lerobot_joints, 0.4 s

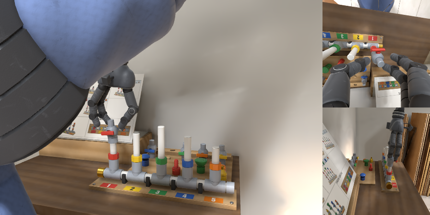R joints 131 25 -108 131 -56 21 96, 532 37 1023, 6 18 -98, -26 95 16, 43, tips 0 -28 177, 15 48 181, -15 28 176. Torso joints 570. Camera -35 -471 1168, 85 51 -14, 51 -86 -1
{"j1.pos": 130.7, "j2.pos": 24.5, "j3.pos": -108.1, "j4.pos": 131.3, "j5.pos": -55.8, "j6.pos": 20.6, "j7.pos": 95.6, "grip.pos": 28, "thumb_x.pos": 0.0, "thumb_y.pos": -27.5, "thumb_z.pos": 176.7, "index_x.pos": 15.2, "index_y.pos": 48.2, "index_z.pos": 181.4, "middle_x.pos": -15.2, "middle_y.pos": 27.7, "middle_z.pos": 176.4, "t1.pos": 569.6}

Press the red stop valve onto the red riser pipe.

{"j1.pos": 131.2, "j2.pos": 21.5, "j3.pos": -109.2, "j4.pos": 127.3, "j5.pos": -57.6, "j6.pos": 27.5, "j7.pos": 94.5, "grip.pos": 21, "thumb_x.pos": 0.0, "thumb_y.pos": -26.9, "thumb_z.pos": 176.2, "index_x.pos": 15.2, "index_y.pos": 26.8, "index_z.pos": 178.5, "middle_x.pos": -15.2, "middle_y.pos": 26.3, "middle_z.pos": 178.3, "t1.pos": 568.3}
